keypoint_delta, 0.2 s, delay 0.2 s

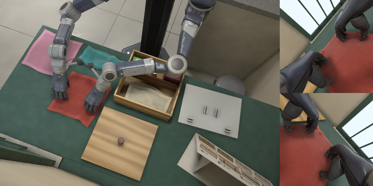R -313 1112 427, -1 100 -2, -4 -2 -100, 52, tips 15 14 125, 21 80 126, 4 81 126, -13 81 122, -28 83 109. L -166 1108 369, -1 100 -1, 67 1 75, 52, tips 15 -13 125, 21 -80 125, 4 -80 125, -13 -80 121, -27 -83 109. Base. Camera 1130, 6 93 36, 100 -7 0

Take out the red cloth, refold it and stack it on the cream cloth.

R500503500502500505501500496t500499500i500500499m501500499r500500500l500500500 L500505499502501503496501496t500500500i500500500m500500500r500500500l500500500 B500500500
